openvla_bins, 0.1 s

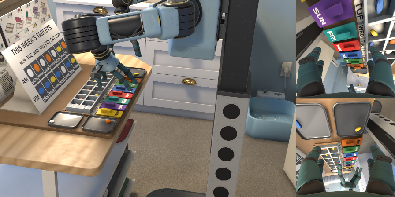R -103 -181 1758, 1 100 -2, 98 -1 -22, 112, tips 18 -66 131, 19 66 131, -19 66 131, -19 -66 131. L -115 -58 1586, 30 68 66, -85 -12 51, 112, tips 19 66 131, 19 -66 131, -19 -66 131, -19 66 131. Base. Camera 1492, 3 -90 -43

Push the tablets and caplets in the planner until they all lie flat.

128 128 128 128 128 128 255 128 128 128 128 128 128 128 128 128 128 128 128 128 131 130 128 128 128 255 128 128 128 128 128 128 128 128 128 128 128 128 128 128 128
